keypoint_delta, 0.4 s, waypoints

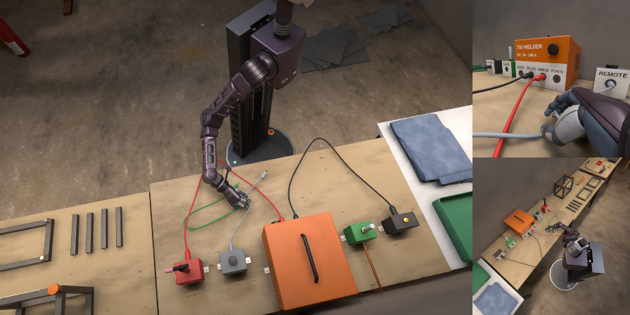R 8 1257 403, 70 71 4, 33 -27 -91, 20, tips 14 30 103, 20 56 105, 1 70 107, -8 34 54, -18 32 47. Base. Camera 2123, -3 90 44, 100 3 0

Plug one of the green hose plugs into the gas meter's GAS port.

R490502497494503518506497494t497480502i500506501m505481495r500500501l500500501 B500499499
